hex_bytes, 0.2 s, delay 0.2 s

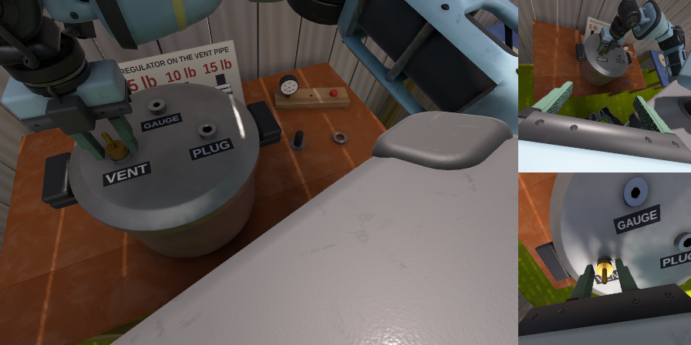R -217 291 232, 0 100 -1, 96 1 29, 38. L -280 62 -93, 24 65 72, 95 -31 -3, 110. Base. Head -36 57. Camera 540, 0 84 54, 100 0 0

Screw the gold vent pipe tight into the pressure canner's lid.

800800800800800800FFF800800800800800800000800800800800800
